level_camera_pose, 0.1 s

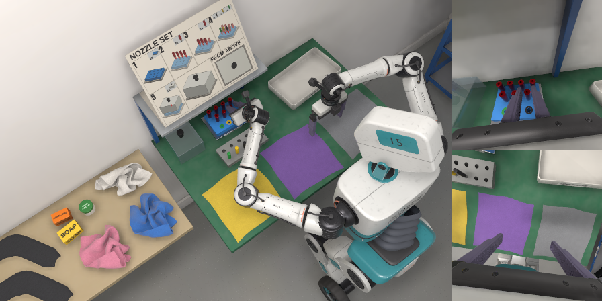R 244 1589 935, 0 100 0, 81 0 58, 128. L -128 1665 1083, -45 64 62, 81 0 59, 25. Base. Camera 1763, -8 88 46, 100 9 0
R561897484500600500581500558128 L468916521455564562581500559025 B500500500

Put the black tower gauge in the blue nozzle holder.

L469916518
